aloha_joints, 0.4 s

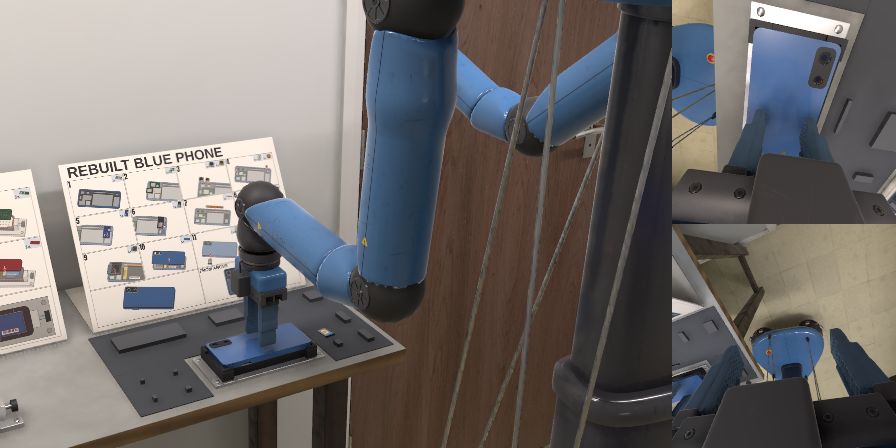R joints -15 42 72 0 -114 15, 636 -66 254, 0 0 -100, 0 -100 0, 94. L joints 14 -3 101 0 -98 86, 408 300 50, 0 0 -100, 98 18 0, 38. Torso joints 830. Base. Camera -829 668 764, 86 -35 -37, -36 -93 3
[0.248, -0.055, 1.766, -0.002, -1.709, 1.499, 0.41, -0.261, 0.725, 1.261, 0.000, -1.986, 0.261, 1.00, 0.830, 0.000, 0.000, 0.000]

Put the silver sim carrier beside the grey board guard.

[0.070, -0.022, 1.773, -0.002, -1.755, 1.736, 0.41, -0.262, 0.728, 1.251, 0.000, -1.981, 0.261, 1.00, 0.830, 0.000, 0.000, 0.000]
